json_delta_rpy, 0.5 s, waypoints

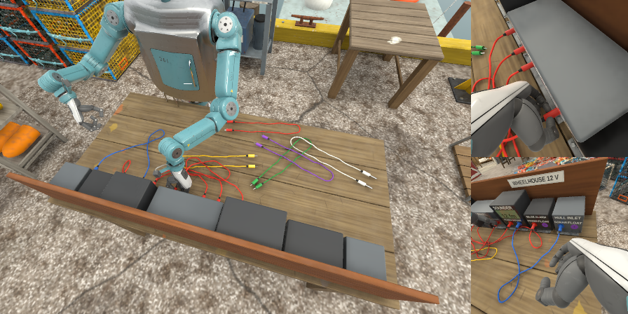R 431 -247 967, -35 70 -62, 87 0 -49, 15, tips 17 26 107, 17 68 108, 6 43 75. L 623 151 857, 33 -53 -78, -2 -83 56, 4, tips 15 -34 106, 18 -59 109, 7 -45 62. Base. Camera 863 506 1672, -49 -16 -86, -27 96 -3

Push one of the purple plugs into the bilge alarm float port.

{"right": {"position": {"x": -34.8, "y": 57.1, "z": -22.3}, "rotation": {"roll": -4.2, "pitch": -7.7, "yaw": 44.5}, "thumb": {"thumb_x": 0.0, "thumb_y": 0.2, "thumb_z": -0.1}, "index": {"index_x": 0.0, "index_y": -0.2, "index_z": -0.1}, "middle": {"middle_x": 0.0, "middle_y": 0.0, "middle_z": 0.1}}, "left": {"position": {"x": -24.3, "y": 3.4, "z": 30.8}, "rotation": {"roll": 0.2, "pitch": -0.5, "yaw": -1.1}, "grip": 0.16, "thumb": {"thumb_x": 2.1, "thumb_y": 7.7, "thumb_z": 0.9}, "index": {"index_x": -0.7, "index_y": -8.1, "index_z": -1.0}, "middle": {"middle_x": 0.0, "middle_y": 1.0, "middle_z": 8.3}}, "base": {"forward": -0.1, "left": 0.0, "turn_left": 0.0}}
